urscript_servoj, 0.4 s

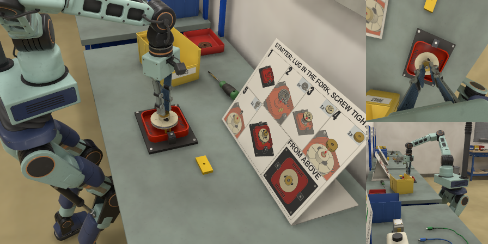R joints 114 51 83 116 -56 69 -118, 275 -341 87, 1 0 -100, -93 -37 -1, 17. Torso joints 328. Base. Camera -156 -1090 729, 43 65 -63, 83 -55 0
servoj([1.9930, 0.8966, 1.4541, 2.0282, -0.9823, 1.1968, -2.0647])
rq_move(224)
set_torso([0.328])
set_base([0.000, 0.000, 0.0000])

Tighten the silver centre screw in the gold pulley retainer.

servoj([1.9959, 0.9423, 1.4836, 2.0250, -1.0168, 1.2356, -2.2567])
rq_move(241)
